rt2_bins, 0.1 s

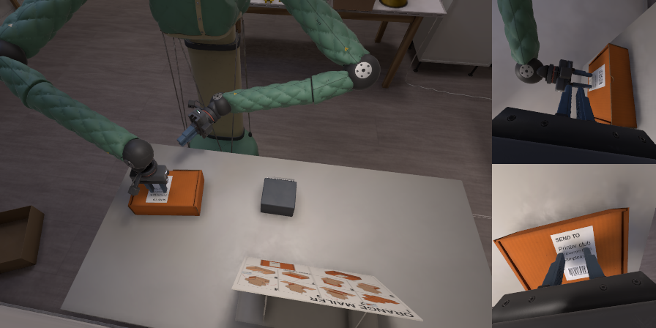R 748 -22 99, 0 0 -100, 11 -99 0, 36. L 593 43 188, 82 -55 -14, -12 7 -99, 10. Base. Camera 1189 376 959, -56 -10 -82, -13 99 -3

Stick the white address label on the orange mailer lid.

0 128 128 124 128 128 128 171 128 128 128 128 128 128 231 128 128 128
